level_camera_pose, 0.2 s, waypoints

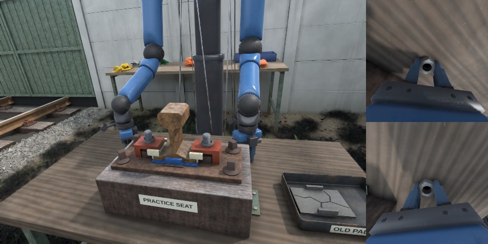R -267 472 782, 1 100 0, -26 0 96, 36. L 212 470 678, 0 100 0, 96 0 27, 36. Base. Camera 486, -3 40 92, 100 7 0
R433618445501600500474500596036 L553618419500600500596500527036 B500500500

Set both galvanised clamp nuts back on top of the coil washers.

R434602445500600500474501596000 L553602419500600500596500526026 B500501500
